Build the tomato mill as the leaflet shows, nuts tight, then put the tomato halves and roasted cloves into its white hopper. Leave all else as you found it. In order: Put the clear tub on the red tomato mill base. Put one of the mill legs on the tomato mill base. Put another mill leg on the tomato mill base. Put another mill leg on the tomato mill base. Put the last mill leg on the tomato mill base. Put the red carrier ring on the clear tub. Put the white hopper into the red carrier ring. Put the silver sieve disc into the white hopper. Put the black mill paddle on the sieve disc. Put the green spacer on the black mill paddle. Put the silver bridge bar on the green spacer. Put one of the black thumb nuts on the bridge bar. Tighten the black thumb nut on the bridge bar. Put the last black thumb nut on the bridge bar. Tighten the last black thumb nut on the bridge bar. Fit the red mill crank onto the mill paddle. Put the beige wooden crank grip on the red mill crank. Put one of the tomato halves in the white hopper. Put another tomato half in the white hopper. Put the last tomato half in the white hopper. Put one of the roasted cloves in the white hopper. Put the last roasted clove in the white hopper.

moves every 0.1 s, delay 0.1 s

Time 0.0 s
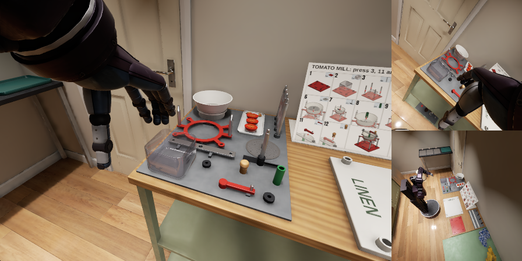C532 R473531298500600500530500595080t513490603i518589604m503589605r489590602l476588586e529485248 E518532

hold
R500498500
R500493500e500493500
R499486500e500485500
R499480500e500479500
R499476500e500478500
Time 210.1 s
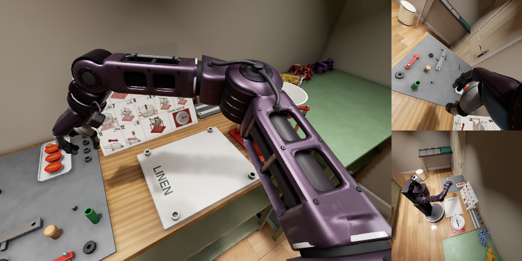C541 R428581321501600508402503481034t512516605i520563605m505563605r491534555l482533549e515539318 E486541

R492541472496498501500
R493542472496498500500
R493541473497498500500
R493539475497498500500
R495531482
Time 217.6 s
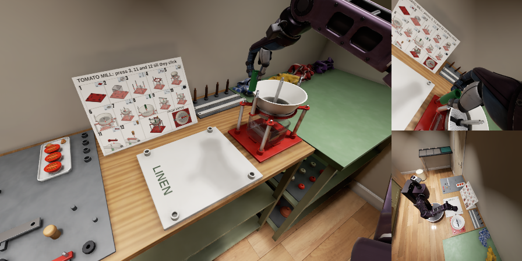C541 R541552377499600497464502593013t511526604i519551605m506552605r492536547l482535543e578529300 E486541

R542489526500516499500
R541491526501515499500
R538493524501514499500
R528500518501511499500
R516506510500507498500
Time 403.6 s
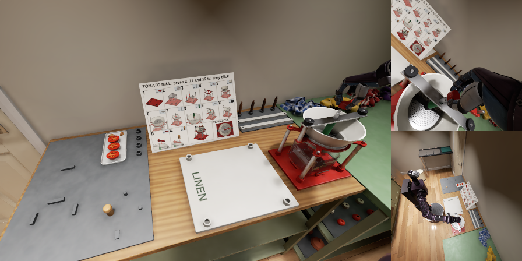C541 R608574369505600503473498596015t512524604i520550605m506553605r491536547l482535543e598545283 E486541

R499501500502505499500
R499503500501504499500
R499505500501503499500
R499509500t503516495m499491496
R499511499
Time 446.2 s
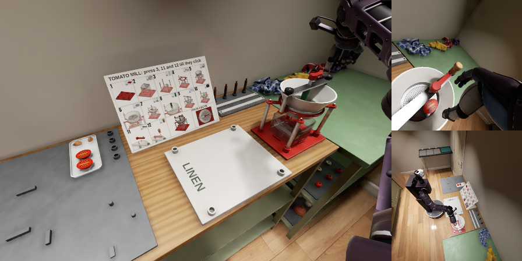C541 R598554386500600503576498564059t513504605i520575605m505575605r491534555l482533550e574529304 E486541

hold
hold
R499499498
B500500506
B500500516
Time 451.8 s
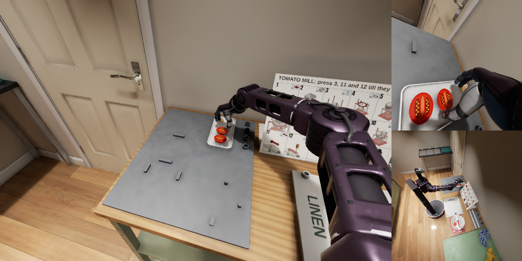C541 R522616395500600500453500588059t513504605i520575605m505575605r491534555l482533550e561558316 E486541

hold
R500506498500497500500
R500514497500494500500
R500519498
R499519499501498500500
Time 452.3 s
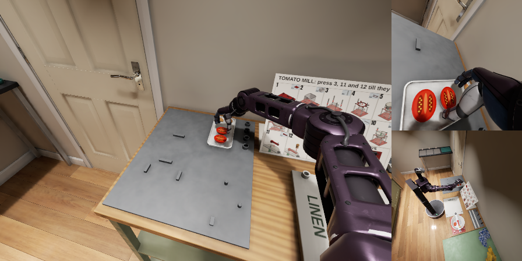C541 R522621395500600499449501586059t513504605i520575605m505575605r491534555l482533550e560562316 E486541

R499512499e497504501
R499504498
hold
hold
R500499499
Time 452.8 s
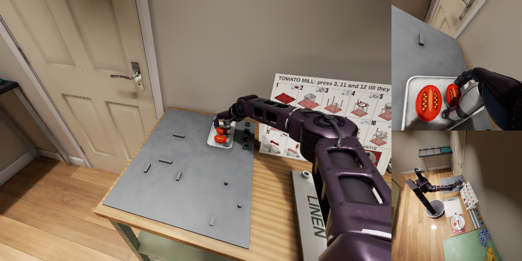C541 R522624394500600500448500585059t513504605i520575605m505575605r491534555l482533550e560563316 E486541

Rt500504500i500495500m500495500
hold
Rt500504500i500495500m500495500
Rt500504500i500495500m500495500
Rt500504500i500495500m500495500
Rt500504500i500495500m500495500
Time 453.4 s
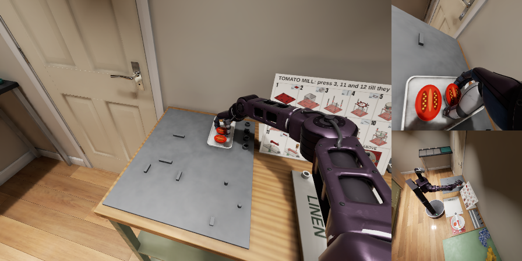C541 R522624394500600500448500585047t513508605i520568605m505569606r491534555l482533550e560563316 E486541

Rt500504500i500495500m500494500
Rt499500500i500499500m500495500
Rt500499500i500501500m500494500
Ri500501500m500494500
R499496499t500502500i500499500m500499500
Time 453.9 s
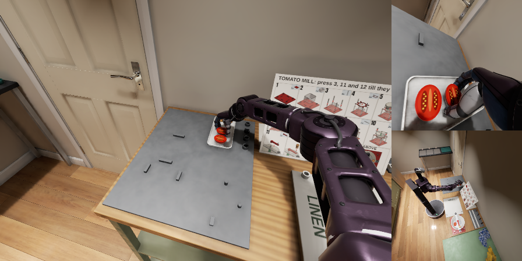C541 R522624394500600500448500585042t513509605i520566605m505561606r491534555l482533550e560563316 E486541

R499489499t500509500i500496500m500498499r500500499l500500499
R500480498t500514498i500494499m500497498r500500497l501500498
R500471496500498500500t501514498i499494499m500495498
R499463492502494499500t501513498i499492499m500493498l501501498
R499455486504488498500t501508499i499494499m500494498r500500498l501500498
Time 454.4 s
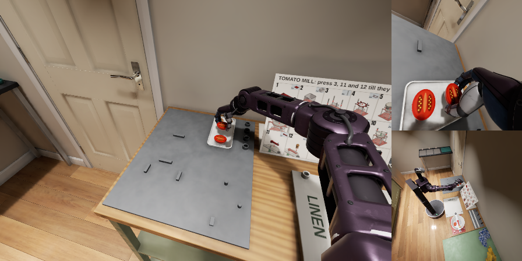C541 R522613393501600501445499583034t513515604i520564605m505560605r491534553l483533548e564557315 E486541

R498451482504484498500m500495499r500500498
R498448480504482498500t500506499i500495499r500500498l500500498e518479489
R498448481505482498500t500506499r500500498l500500498e515479490
R498448481505482498500t500507499m500498499r500500498e512481491
R499448480505482498500t501509499i499494500m500495499r500500498l500500498
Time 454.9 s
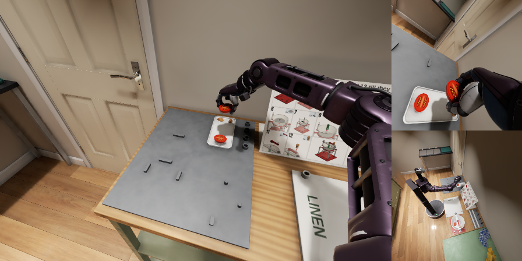C541 R522589385503599510424495565027t513518604i520561605m505556604r492534550l482533546e572548310 E486541

R499448480504482498500t501509499i499493500r500501498
R498448480504482498500i499493499m500495499l500501499
R498449481505482498500t501510499i499492499m500495499l500501499
R499449481505483498500t501511498m500495499r500501499
R499449481504483498500l500501499e497477495
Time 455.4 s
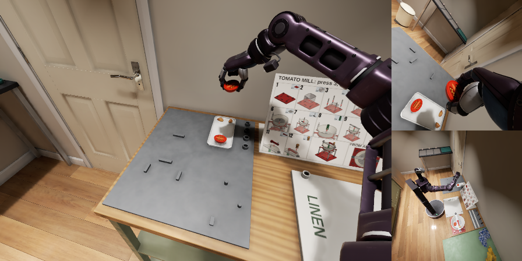C541 R522559375501598521406494534025t513519604i520559606m505554605r492535548l482534544e575538306 E486541

R499456483504485498500e495476497
R499465486503488498500e495480496
R499477491502492499500e496486497
R499490496
Rt501507499i500495499m500497499r500501499
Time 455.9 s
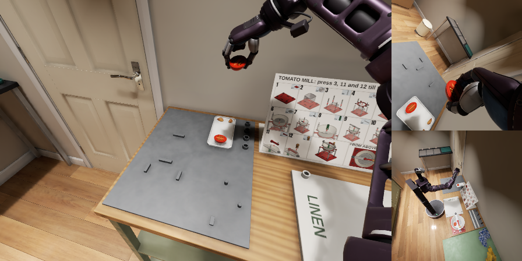C541 R522543370499596526401495516025t513519604i519559606m506554605r492536547l482535543e573529304 E486541

hold
hold
hold
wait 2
R498500499
hold
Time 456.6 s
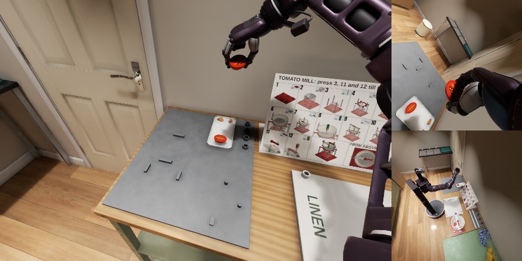C541 R521544370499597526401495516025t513519604i520559606m506554605r492536547l482535543e573529304 E486541

hold
hold
B499498499
B496493495
B491486490
B486478484
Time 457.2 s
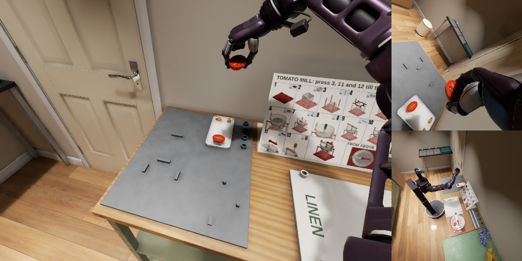C541 R522544370499597526401495516025t513519604i520559606m506554605r492536547l482535543e573529304 E486541

B481471478
B477465473
B473459469
B470454465
R499499498 B467449462
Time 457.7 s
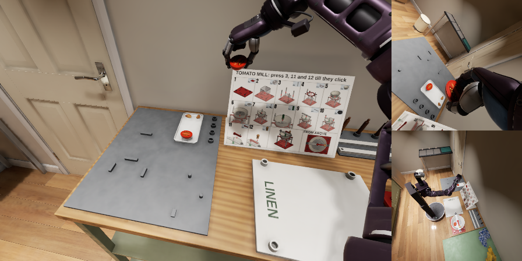C541 R522544369499597526401495516025t513519604i520559606m506554605r492536547l482535543e574529304 E486541

Rt502507499i499494499r500500501 B464446459
B462444457
B461442456
B460440454
B461442455
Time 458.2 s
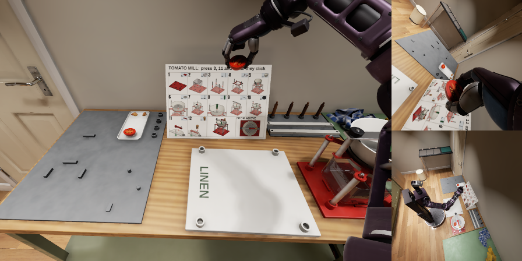C541 R521544369499597526401495516025t514519604i520559606m506554605r492536548l482535543e573529304 E486541

B462443456
B462444458
B464447460
B468452463
B471456466
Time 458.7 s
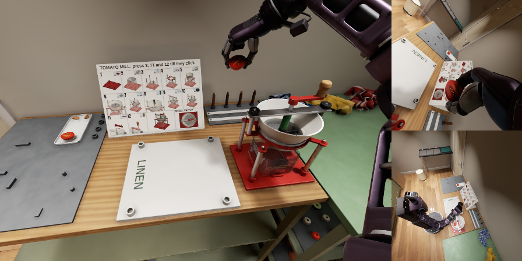C541 R521544370499597526401494516025t514519604i520559606m506554605r492536548l482535543e568529306 E486541

R497500500500500499500 B475461471
B479467476
B484475481
B488482486
B493489492
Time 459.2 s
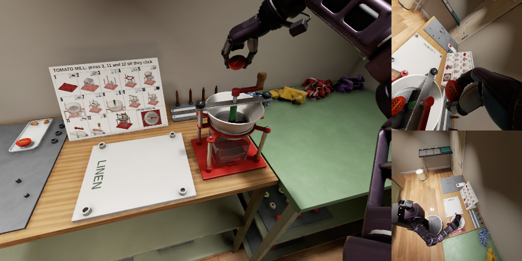C541 R521544370499597526401495516025t514519604i520559606m506554605r492536548l482535543e572529305 E486541

hold
hold
hold
hold
R501499498
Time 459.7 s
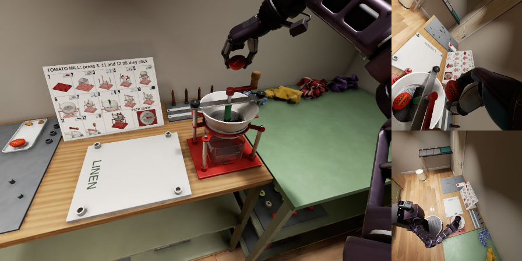C541 R521544370500597526401495516025t514519604i520559606m506554605r492536548l482535543e573529304 E486541

Rt500507499
hold
hold
R499504495501496500500
R500509490503492500500e510503494
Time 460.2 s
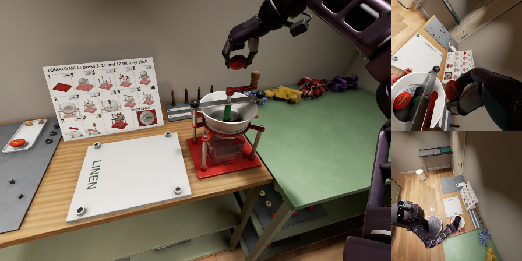C541 R521544369499596526401495514025t513518604i520559606m506554605r492536548l482535543e574530304 E486541

R501513487504488501500e514506492
R501514484504485501500
R500516484504484501500t500509499r500500499
R500518484504485501500
R499518486504487501500
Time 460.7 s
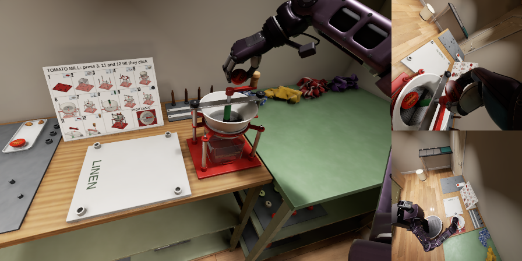C541 R521552363491594532401494490025t513519604i520559606m506554605r492536547l482535543e579533301 E486541

R500518489503490501500t501509498m499496498
R499520494501494500500t501507499m499497499
R499521498500498500500
R499520499
R499517499
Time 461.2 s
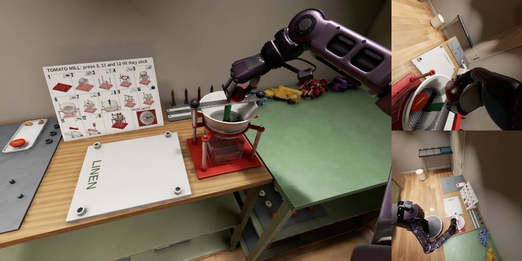C541 R521564360486593534403493478025t513519605i520559606m505553605r492536547l482535543e584541299 E486541

R499511499
hold
hold
hold
R500512498e503503498
R500525498e506507495
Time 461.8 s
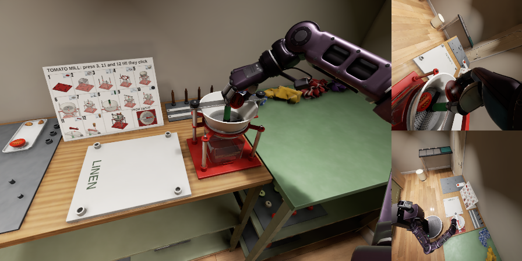C541 R521567360486593534403493478025t513519605i520559606m505553605r492536547l482535543e585543299 E486541

R500531498e505510497
R499531499e504511498
R499526499
R499520499t501506499i499496499m500499499
R499510499t500502500i500499500m500499500
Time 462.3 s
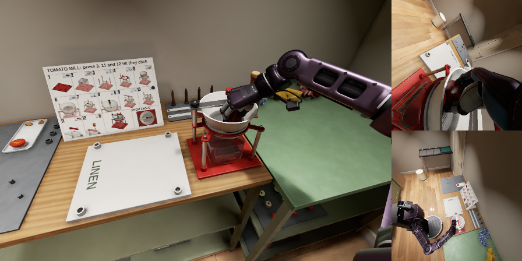C541 R522582359486593534403493478025t513519605i520559606m505553605r492536547l482535543e587548298 E486541

Rt500499500i500501500m500501500
Rt500497500i500503500m500503500
Rt500495500i500505500m500505500
Rt500488499i500512499m500516500r500498502l500500502
Rt500490500i500509500r500499503l500499502
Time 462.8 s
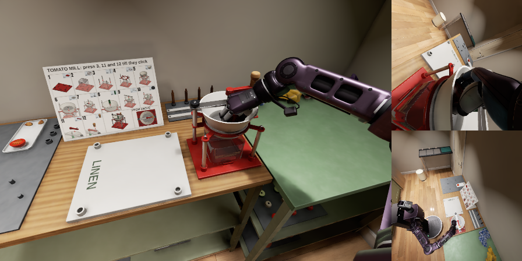C541 R522584359486593534403493478031t513516605i520562606m505556605r492536547l482535543e587548298 E486541

Rt500494500i500505500r500498506l501498505
Rt500500501r500500504l500499504
Rt500502500r500499502
R499500499r500500502l500500502
Rl501500502
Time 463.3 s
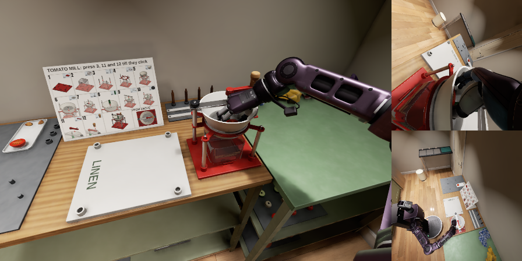C541 R522584359486593534403493478049t513509605i520570606m505570605r492534553l482533548e587548298 E486541

Rl501500503
Rr500500502l500500503
hold
Rl500500502
hold
hold
R499500500
Rl500500499
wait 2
R499486500l500500499
R499471500
R498461499
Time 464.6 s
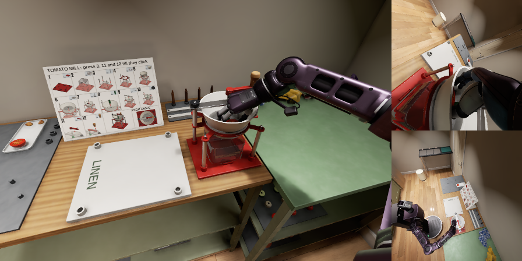C541 R522580360486593534403493478049t513509605i520570606m505570605r492534555l482533551e586546298 E486541

R499458499t500495500i500505500m501505500
R499455499e494481501
R499456499
R499462499m500501500
R499471499
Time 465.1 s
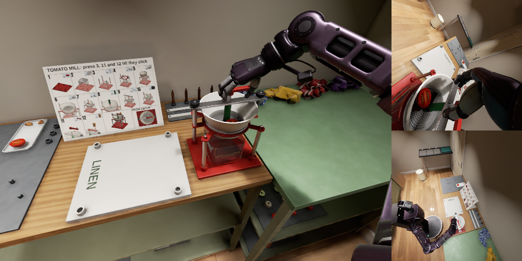C541 R522558360486593534403493478058t513504605i520575606m506575605r492534555l482533550e583537300 E486541

R499484499
hold
hold
hold
B501501503
B506506510
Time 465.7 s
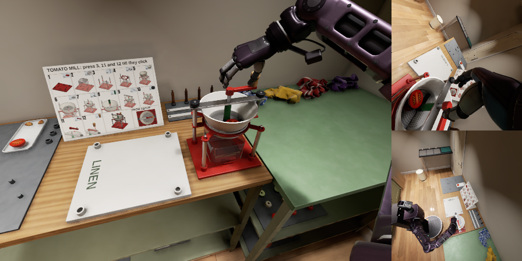C541 R522552360486593534403493478058t513504605i520575606m505575605r492534555l482533550e582536300 E486541

B512512522
B518518534
B524524545
B529530554
B532534562
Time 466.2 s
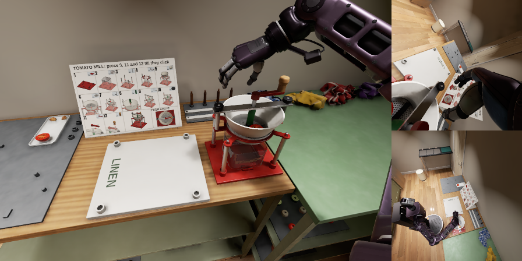C541 R521552360486593534403493478058t513504605i520575606m505575605r492534555l482533550e577536304 E486541

B535538569
B538541574
B540543578
B540544579
B540544580
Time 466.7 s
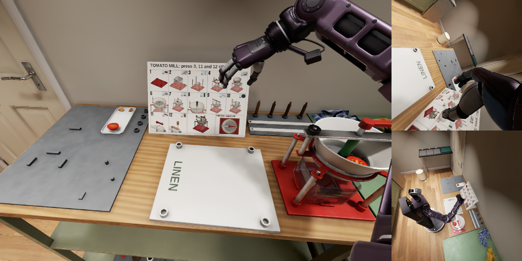C541 R521552359486593534403493478058t513504605i520575606m505575605r492534555l482533550e581536300 E486541

B539543577
B538541573
B535537567
B531532560
B527528552
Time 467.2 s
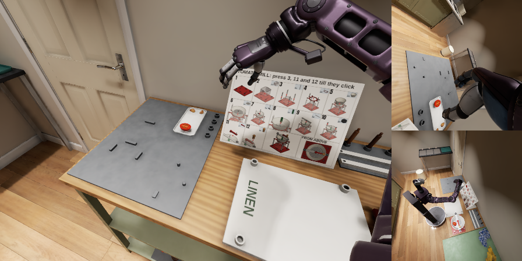C541 R522552359486593533403493478058t513504605i520575606m505575605r492534555l482533550e582536299 E486541

B522523542
B516517532
B510510520
B505504508
hold
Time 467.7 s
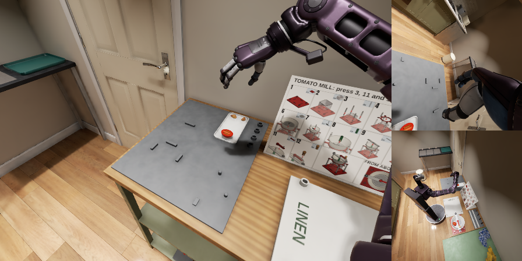C541 R522552359486593534403493478058t513504605i520575606m505575605r492534555l482533550e583536300 E486541

hold
hold
hold
hold
hold
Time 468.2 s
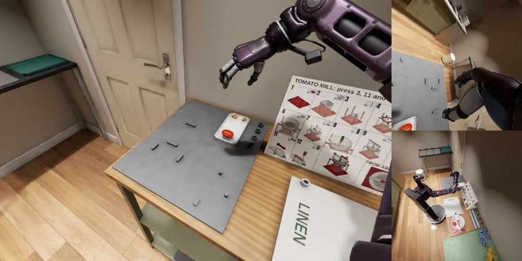C541 R522552360486593534403493478058t513504605i520575606m505575605r492534555l482533550e582536300 E486541

hold
R500508503499504500500
R500517508497509500500
R501524512495513501500
R501528514495515501500
